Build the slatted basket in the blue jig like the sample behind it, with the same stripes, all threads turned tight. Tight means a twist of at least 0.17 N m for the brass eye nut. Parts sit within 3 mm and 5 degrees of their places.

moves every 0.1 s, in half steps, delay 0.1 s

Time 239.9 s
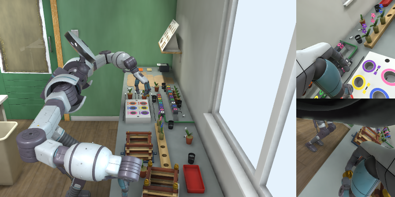C525 R479715468500600500487501599008t525537633i527576635m509555582e381661471 L494699705500600500409500540036t521471653i534414655m509414655e409660812

R534482626502470501500i501494497
R533488628503470500500
R532492630502470501500t501507498i501493497m500500499
R534494629502470501500
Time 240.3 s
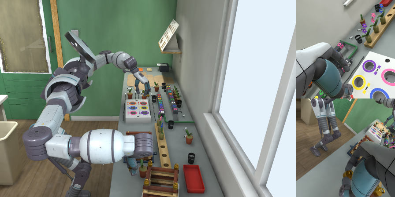C525 R485710493500600499466501594008t524537633i527576635m509556580e389659471 L495699705500600500409500540036t521471653i534414655m509414655e409660812

R534492629503470500500e573478509 Le502500501
R534492629504470501500e578474515
R534490629502470501500e587470519
R533494631502470501500e596470525
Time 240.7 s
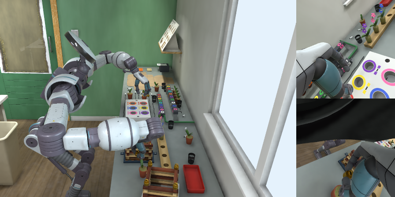C525 R492708521500600499446501584008t524538633i526576635m509556579e404654473 L495699705500600500409500540036t521471653i534414655m509414655e409660812

R534492629503470500500e595468530
R533492628503470500500e602472537
R533492628503470500500e607474546
R533492628502470501500t501505498i501494498e605470552
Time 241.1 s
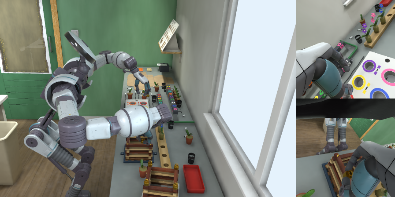C525 R498706548499600499429500570008t524538633i526576635m509556579e425648480 L495699705500600500409500540036t521471653i534414655m509414655e409660812

R533492628500472500500t501506498e608470562
R531490624501472498500e602478564
R524492602503476500500i501493497e584486559
R517498572502484501500e560490546
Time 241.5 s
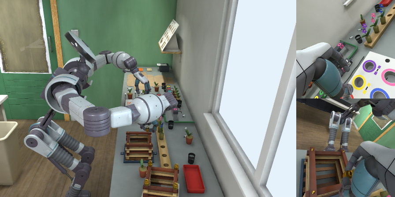C525 R505704575499600499415500553008t524538633i526576636m509556579e449642493 L495699705500600500409500540036t521471653i534414655m509414655e409660812

R508500536502492501500e528494523
Rt501505498i501495497
R500500497501500498500i501495498
Rt500503499i500497498
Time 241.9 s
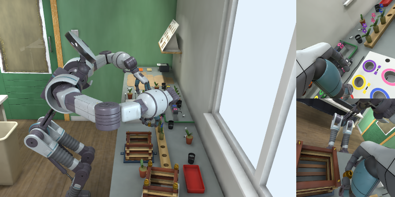C525 R507704585498600499411499546008t524537633i526576635m509556579e457640500 L495699705500600500409500540036t521471653i534414655m509414655e409660812

R500502500m500500502
R501514498504500501500m500499503
R501528496507500500500
R499536494
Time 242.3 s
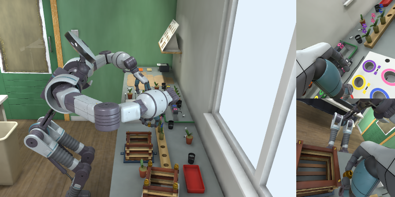C525 R507705585499600501411499546008t524537633i526576635m509555581e456641499 L495699705500600500409500540036t521471653i534414655m509414655e409660812

R500536497
R500530500
R500522500e500502500
hold
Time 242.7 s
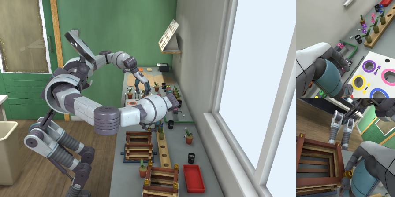C525 R507712585499600503411498546008t524537633i526576635m509555582e456645498 L495699705500600500409500540036t521471653i534414655m509414655e409660812

R500502500
hold
hold
R500504500
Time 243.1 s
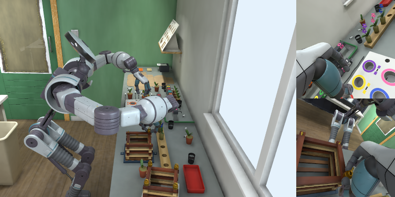C525 R507714585499600503411498546008t524537633i526576635m509555582e456645498 L495699705500600500409500540036t521471653i534414655m509414655e409660812

R500508500500508500500
R500506500500544500500
R500502500500582500500e432506450
R500502497501602498500i501496499
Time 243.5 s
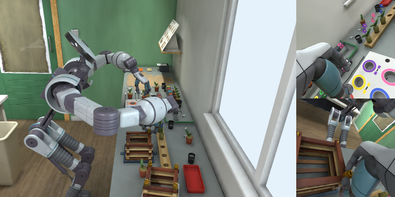C525 R507715585499600502418498558008t524537633i526576635m509555582e454646496 L495699705500600500409500540036t521471653i534414655m509414655e409660812

R500500497501606498500t501504499i501495499e404506442
R500500500503602500500t501505499m500501498
R500502500504598498500t502506498i501494498
R500502500504590498500t502507498i501494498m500501498e417508461
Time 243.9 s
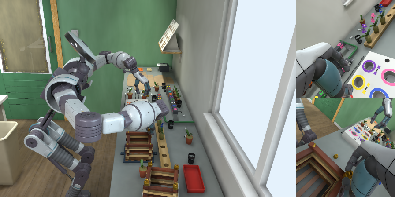C525 R507715585500600501479499598008t524537633i527576635m509555581e435647485 L494699705500600500409500540036t521471653i534414655m509414655e409660812

R498500499502578497500
R500502500501570498500m500500499
R500502500501548498500i501493497
hold
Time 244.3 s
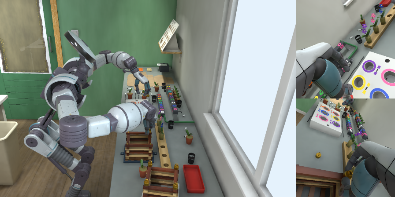C525 R507715585501600500538499592008t525537633i527576635m509556579e422648478 L494699705500600500409500540036t521471653i534414655m509414655e409660812

R499502502501504498500
Rt501506498i501494498
Rt500505498i500495498
hold
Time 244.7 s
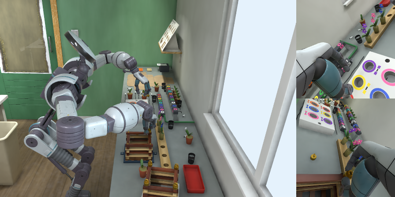C525 R507715585502600501546498589008t525537633i527576635m509556579e420649478 L495699705500600500409500540036t521471653i534414655m509414655e409660812

Rt501506498 Lt500503501i499495501m500502498
R500500500i501495498 Lt500514502i497482503m498517487
Lt500526502i496468502m498530465
Lt500536498i494466497m499526451
Lt500529497i491476495m501513456
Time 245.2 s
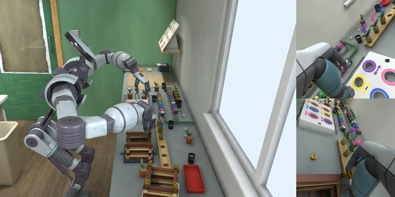C525 R507715585502600501546498589008t524537633i527576635m509556579e420649478 L495699705500600500409500540050t521484656i531394658m507433638e409660812

Lt500518496m501503479
Lt500507498i495493497m501501492
Lm500500496
Lm500499496
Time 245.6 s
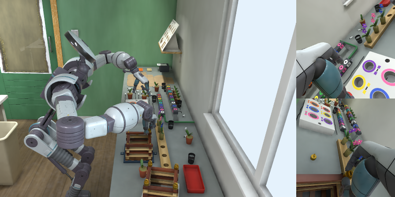C525 R507715585502600501546498589008t524537633i527576635m509556579e420649478 L495699705500600500409500540083t521513652i522373654m508446597e409660812

Rt501504499i500497499
Rt501503499m500500501
Rt500502499i500498499 L502500504500502500500t500492502i500503501
Rt500501500i500499500m500500501 L504502518500506500500t500488502i500506501
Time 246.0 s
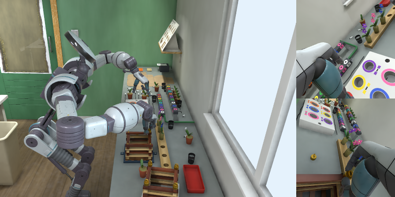C525 R507715585502600501546498589008t524537634i526576635m509556579e420649478 L495699705500600500409500540083t521513652i522375654m508445593e409660812

R500500500t500500499i500501500m500500499 L505504534500510500500t500486501i500509500
Rt500499500m500500499 L509508551500514500500t500488500i500510499
Ri500501500 L513510564500518500500t500490499i500509499
Rt500499500i500501500 L515508568500520500500t500490500i500509500
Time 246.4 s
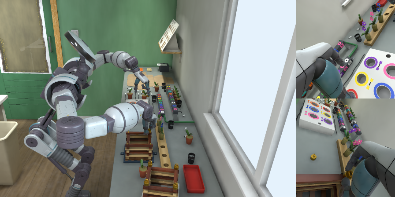C525 R507715585502600501546498589010t524536633i526577636m509556579e420649478 L496700711500600500412500547062t521498653i522386655m508445593e403659813

R500494500t501496500i500504500 L515508568500520500500t500491497i499509497
R500472500t500492500i499509500m500499505 L515510568500520500500t501490491i500510491
R499444494t500494500i499507500m500500507e490486497 L515510568500520500500t502489483i502510486
R498420476500504500500t500499500m500500507e476484495 L514510569500520500500t502491483i503509484
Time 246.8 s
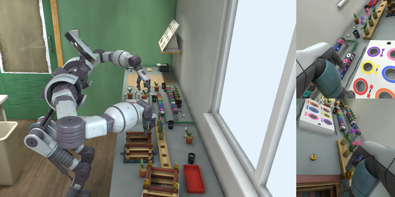C525 R507712585502600501546498589016t524531633i526582636m509555580e420649478 L499702726500600500420500560042t522485650i521399651m508445593e392659815

R497418453499510502500m500500507 L514510569500520500500t501494489i502509490
R493448418499516502500m500499506 L513508567500520500500t501493496i502509495
R493480388500522503500m500499505 L514508565500520500500t500493499i501509499
R492496375500524503500 L514510565502520501500t500492500i501505500
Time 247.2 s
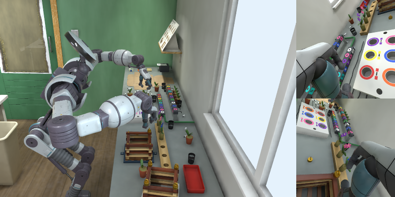C525 R507697575502600500552498585019t524530633i525586636m509555590e411648475 L501704741501600500430501571026t524474633i525412635m508445593e387659816

R492498375499524502500 L515510568502520501500t500503500i500501499
R493498378499524502500m500500501 L514510569502520501500t500503500i500501500
R493496378499524502500 L515510571500520500500t501500500
R491496377499522502500 L515508568500522500500t500496500
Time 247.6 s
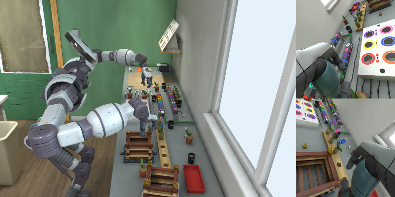C525 R505696548501600501567498575019t524530633i525586636m509554592e393657471 L504706755500600500441500581021t524472633i526416635m508445593e387659816

R491496377499524502500 L515508568502522501500t500495500
R491498377499524502500 L515510568503520500500t500497499i501504499m500500499
R493496378497524500500e456522503 L516512566503520500500t500501500i500501500m501500500
R493494378497524500500e466524502 L513510567502520501500t500501500e527500497
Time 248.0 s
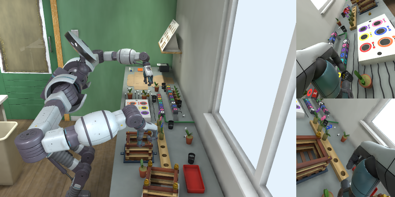C525 R504696522501600501579499562019t524531633i525586636m509554593e379663471 L507708770501600500455501589015t524467633i526418635m508445593e389660816

R492496385499522502500e473518503 L513510564502518501500t500499500i500498500m500500501
R495498409499518502500e479506502 L512506551502514501500
R496498438497512500500e487496501 L508508533502510501500i500499500
R500498470497506500500e493492500 L504502518
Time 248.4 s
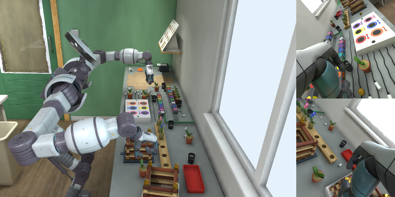C525 R502695499500600501587499549019t524531633i525586636m509554593e372666471 L509710783501600500467501594015t524467633i526418635m509446593e394661815

L501502506502502501500
hold
hold
hold
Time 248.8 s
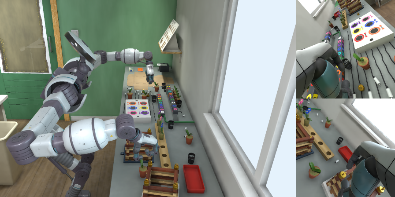C525 R502694495500600500589500546019t524531633i525586636m509554593e372665471 L510710786500600500470500595015t524467633i526417635m508446593e396661815

L500540500
L500580500
L500600500
L500596500501500498500
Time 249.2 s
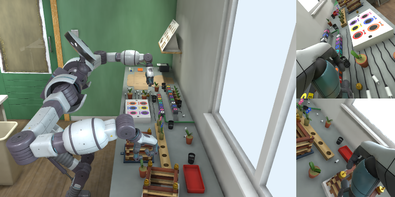C525 R502694495500600500589500546019t524531633i525586636m509554593e372665471 L510718786500600500470500595015t524467633i526417635m508446593e396662815

L500596500
L497590500e508508499
L499564502e508502499
L502534501e501506498
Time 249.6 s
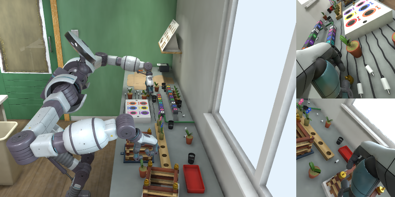C525 R502694495500600500589500546019t524531633i525586636m509554593e372665471 L510739785500600501470499595015t524467633i526417635m508446593e397665814

L498514499e503506500
hold
hold
L500500500
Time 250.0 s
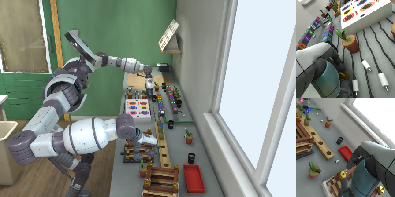C525 R502694495500600500589500546019t524531633i525586636m509554593e372665471 L510744786501600501470499595015t524467633i526417635m508446593e398666814

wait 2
L500502500
L500506500
L500510500
L500500500
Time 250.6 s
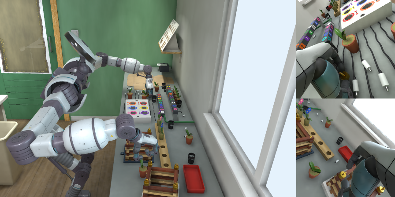C525 R502694495500600500589500546019t524531633i525586636m509554593e372665471 L510744786501600501470499595015t524467633i526418634m508446593e398666814

hold
Li500499501
hold
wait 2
Lt500499500i500501500
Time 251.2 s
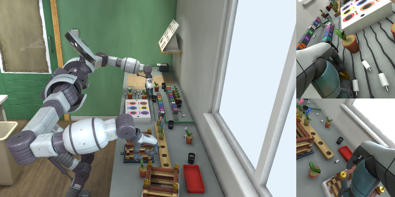C525 R502694495500600500589500546019t524531633i525586636m509554593e372665471 L510744786501600501470499595015t524466633i526417635m508446593e398666814

L502502501t500495500i500504500
hold
Li500504500
Lt500503500i500501500
Lt500501500i500501500m500500499
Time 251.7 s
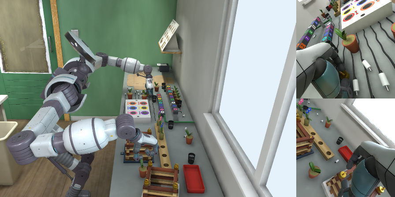C525 R502694495500600500589500546019t524531633i525586636m509554593e372665471 L510744786501600501470499595009t524462633i526421635m508446593e398666814

Lt500498499i500503499m500500496
Lt501494498i501506498
Lm500500496
Lt501495498i501505498m500500496
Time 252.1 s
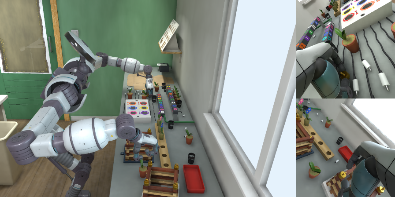C525 R502694495500600500589500546019t524531633i525586636m509554593e372665471 L510744786501600501470499595008t524463633i526423634m508445590e398666814

Lt500495498m500500496
L500496500m500500496
L498474499i501505499m500500496
L498444499m500500496
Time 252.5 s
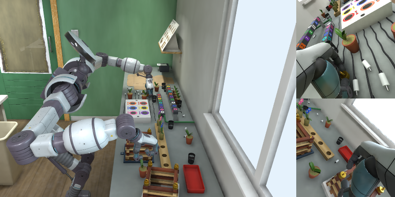C525 R502694495500600500589500546019t524531633i525586636m509554593e372665471 L510743786501600501470499595007t524462632i527423634m509445584e398666814

L498410493
L496390485500498500500t501495499i501506498m500500497
L493392455
L487408426499498502500m500499498
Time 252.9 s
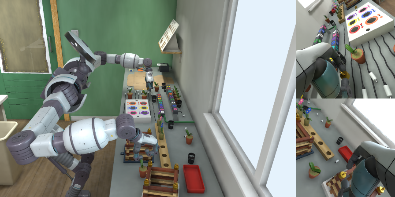C525 R502694495500600500589500546019t524531633i525586636m509554593e372665471 L509724783501600501469499595007t524462633i527423635m509445580e395663815

L484434404499496502500
L481456390500496500500
L480476381500496500500
L480490379499496502500e513496499
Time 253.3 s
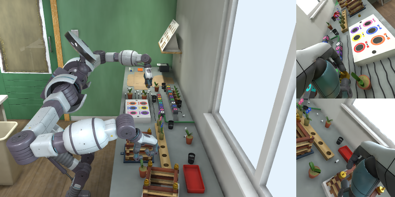C525 R502694495500600500589500546019t524531633i525586636m509554593e372665471 L506711762501600502466499594008t524462633i527423635m509444579e394661815

L478496377497496500500e517496497
L478496377498496499500
L477496376497496500500
L478496377497496500500
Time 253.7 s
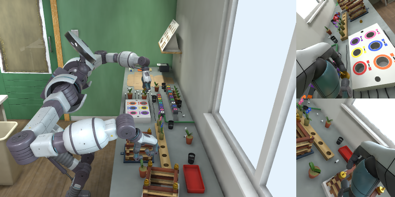C525 R502694495500600500589500546019t524531633i525586636m509554593e372665471 L502710735501600502463498593008t524462633i527423635m509444579e398661814

L479494376498496499500
L479496376498496499500e558504485
L478496377497496500500e567502480
L478494377497496500500e576504474
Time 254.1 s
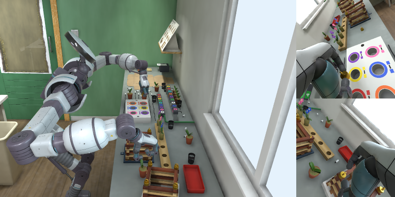C525 R502694495500600500589500546019t524531633i525586636m509554593e372665471 L498709709501600502460499592008t524462633i527423635m509444579e409663812

L478496377498496499500e582508469
L478494377498496499500e590508462
L478494377498496499500e595506455
L478494377498496499500e600504444
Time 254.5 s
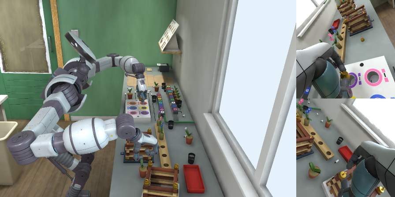C525 R502694495500600500589500546019t524531633i525586636m509554593e372666471 L493707682501600502457499590008t524462633i527423635m509444579e427664805

L478494377498496499500e604504432
L478496377497496500500e605504424
L478496377497494500500e605502418
L478494377e604500405
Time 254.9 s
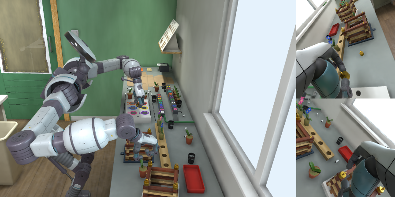C525 R502694495500600500589500546019t524531633i525586636m509554593e372665471 L489706656500600501454499589008t524462633i527423635m509444579e450665791

L478494377498496499500e601500393
L478494377498496499500e594498388
L478494377498496499500
L480494379498496499500
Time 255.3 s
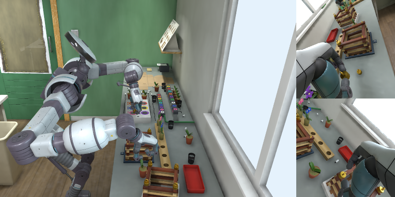C525 R502694495500600500589500546019t524531633i525586636m509554593e372665471 L485705629501600501451499587008t524462633i527423635m509444579e472664769

L478494377498496499500e571494366
L478494377498494499500e562490362
L478494377e551490366
L479494383498496499500e540492368
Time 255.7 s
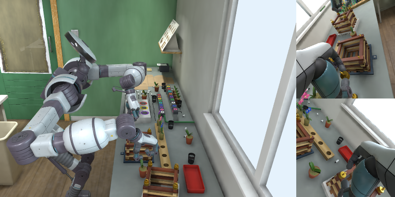C525 R502694495500600500589500546019t524531633i525586636m509554593e372665471 L481704603501600501448499585008t524462633i527423635m509444579e488663741

L482496405e526494390
L488498432498498499500
L495496466498498499500
L499498492
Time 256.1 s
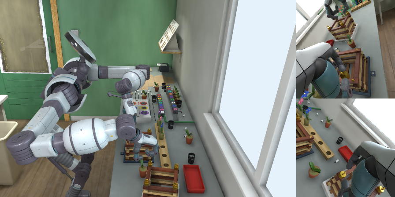C525 R502694495500600500589500546019t524531633i525586636m509554593e372665471 L478703584501600501446500584008t525462633i527423635m509444579e495661718

L502500501
hold
hold
hold
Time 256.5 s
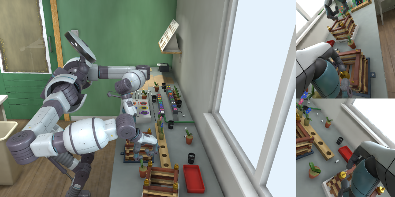C525 R502694495500600500589500546019t524531633i525586636m509554593e372665471 L478703584501600501446500584008t525462633i527423635m509444579e495661716

L500516503496500499500
L501530506491502499500
L501538506
L500536500497500500500
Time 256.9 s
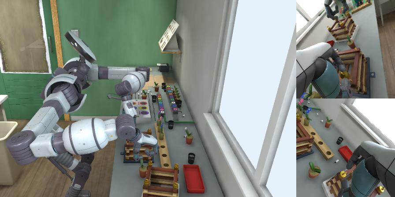C525 R502694495500600500589500546019t524531633i525586636m509554593e372665471 L478708584502600497447504585008t525462633i527423635m509444579e495665718

L500530497
L500522497e499510502
L500512500e500498503
Le500498500
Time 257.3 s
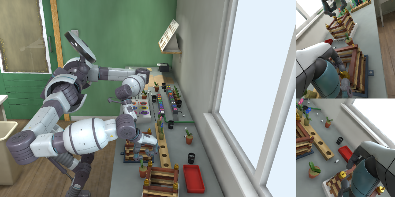C525 R502694495500600500589500546019t524531633i525586636m509554593e372665471 L478714584502600497447504584008t524462633i527423635m509444579e494670719

hold
hold
L500504500i500506497
L500506500500506500500
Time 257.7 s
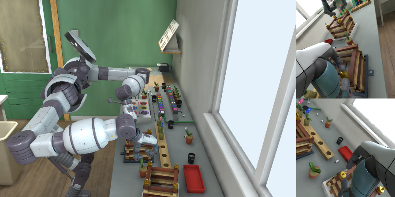C525 R502694495500600500589500546019t524531633i525586636m509554593e372665471 L478714584502600496447504584008t525462633i527423635m509444579e494670719

L500506500500532500500e497488518
L501502498500558500500e497470528
L501500498500572500500
L501500496499574502500
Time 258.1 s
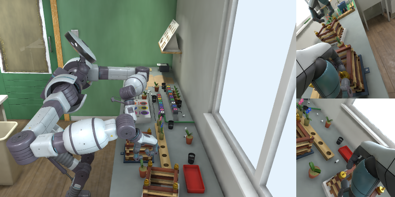C525 R502694495500600500589500546019t524531633i525586636m509554593e372665471 L478715584501600497473503596008t525462633i526424635m509444579e494667722

L501500496499572502500
L500500497499572502500
L500500497500574503500e505512466
L498500496500576503500
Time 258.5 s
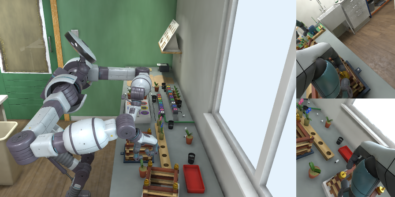C525 R502694495500600500589500546019t524531633i525586636m509554593e372666471 L478715583499600497526503597008t525462633i526423635m509444579e494668722

L498500496502580501500e507526436
L498500496502590501500
L498500496502584501500e506518410
L497500498500548503500
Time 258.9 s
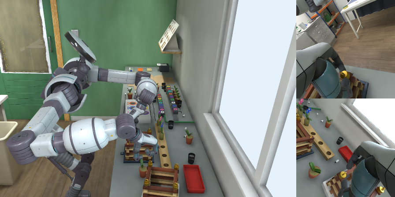C525 R502694495500600500589500546019t524531633i525586636m509554593e372665471 L478715582497600499577503564008t525462633i526423635m509444579e495673709

L498498499502516501500
hold
hold
L500500500
